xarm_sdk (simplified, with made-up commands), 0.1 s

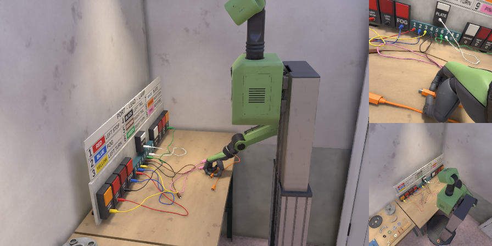R 220 -200 -3, 15 29 -94, 93 -37 3, 3, tips 18 32 107, 19 57 109, 6 43 74, -10 40 66. Base. Camera 142 1209 877, 13 -91 -39, -99 -12 -4
arm.set_servo_cartesian([219.8, -199.7, -2.6, 178.1, -19.1, 68.8])
arm.set_gripper_position(28)
arm.move_thumb(18.2, 32.1, 106.8)
arm.move_index(18.9, 56.9, 108.6)
arm.move_middle(6.5, 43.4, 74.2)
arm.move_ring(-10.1, 40.2, 66.0)
base.move(0.0, 0.0, 0.0)

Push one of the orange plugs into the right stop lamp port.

arm.set_servo_cartesian([220.6, -199.9, 9.3, 178.0, -19.1, 69.3])
arm.set_gripper_position(2)
arm.move_thumb(18.3, 38.8, 103.5)
arm.move_index(19.8, 49.3, 104.7)
arm.move_middle(6.5, 43.4, 71.2)
arm.move_ring(-10.1, 40.2, 63.5)
